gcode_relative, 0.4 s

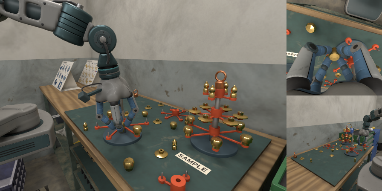R 320 -327 117, 15 2 -99, 51 85 10, 25, tips 0 -21 157, 22 0 157, 0 22 157, -22 0 157. Base. Camera 87 -739 339, 61 75 -26, 78 -63 -1

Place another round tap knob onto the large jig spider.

G91 G1 X-21.7 Y35.2 Z-3.9 A-0.2 B0.7 C-0.2 S9.8
